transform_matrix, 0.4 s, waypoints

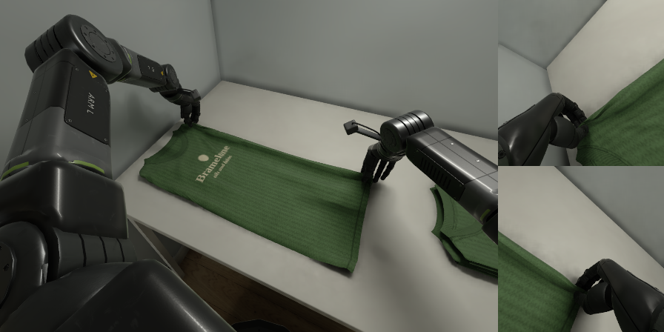R 608 52 33, -24 -5 -97, 95 19 -25, 1, tips 16 42 123, 21 58 126, 4 57 125, -13 51 122, -28 54 109. L 492 650 33, -19 6 -98, -97 -20 17, 0, tips 17 -42 123, 22 -59 125, 4 -56 125, -13 -51 122, -28 -53 110. Base. Head 37 46. Camera 85 53 562, 52 42 -75, 60 -80 -3
right matrix: -0.197 0.950 -0.241 0.608 0.980 0.190 -0.051 0.052 -0.002 -0.247 -0.969 0.033; gripper: 0.001; thumb: 0.016 0.042 0.123; index: 0.021 0.058 0.126; middle: 0.004 0.057 0.125; ring: -0.013 0.051 0.122; little: -0.028 0.054 0.109
left matrix: 0.182 -0.966 -0.186 0.492 -0.979 -0.197 0.062 0.650 -0.096 0.170 -0.981 0.033; gripper: 0.000; thumb: 0.017 -0.042 0.123; index: 0.022 -0.059 0.125; middle: 0.004 -0.056 0.125; ring: -0.013 -0.051 0.122; little: -0.028 -0.053 0.110
base: 0.000 0.000 0.000
head: 0.648 0.798

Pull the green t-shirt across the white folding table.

right matrix: -0.197 0.949 -0.245 0.614 0.980 0.189 -0.054 0.054 -0.005 -0.251 -0.968 0.029; gripper: 0.000; thumb: 0.018 0.063 0.113; index: 0.020 0.043 0.120; middle: 0.004 0.050 0.123; ring: -0.013 0.052 0.122; little: -0.027 0.055 0.109
left matrix: 0.182 -0.966 -0.184 0.499 -0.978 -0.197 0.063 0.651 -0.097 0.169 -0.981 0.030; thumb: 0.018 -0.061 0.114; index: 0.021 -0.046 0.121; middle: 0.005 -0.049 0.122; ring: -0.013 -0.053 0.122; little: -0.028 -0.054 0.110
